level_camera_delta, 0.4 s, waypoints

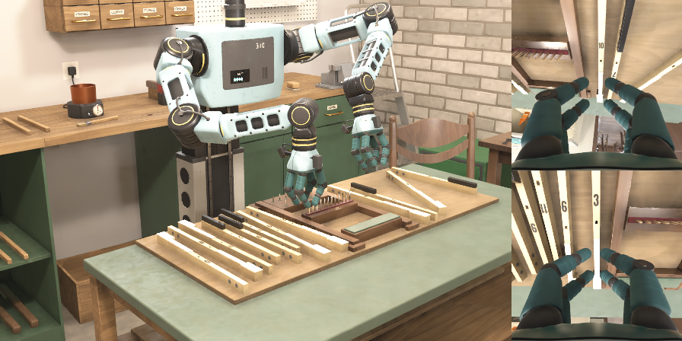R 114 543 1547, 3 100 -2, 76 -1 65, 11, tips 19 -15 130, 19 12 130, -19 12 130, -19 -12 130. L 318 513 1767, 16 93 -34, 78 9 62, 21, tips 19 19 131, 19 -19 131, -19 -19 131, -19 19 131. Base. Camera 652, -1 29 96, 100 2 0

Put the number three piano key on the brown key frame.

R505569494503500503506t500498501i500505501m500505501r500495501 L499500501500500500501t500500500i500500500m500500500r500500500 B500500500
